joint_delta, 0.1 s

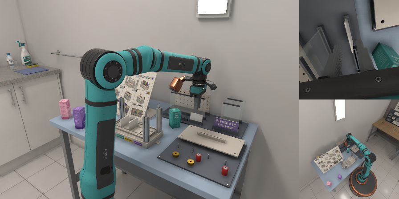R joints 25 3 100 0 77 -103, 624 -257 931, 0 0 -100, -98 20 0, 26. Base. Camera -402 -427 1377, 85 37 -37, 40 -92 -1

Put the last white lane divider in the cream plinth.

R500503524500473500500 B500500500
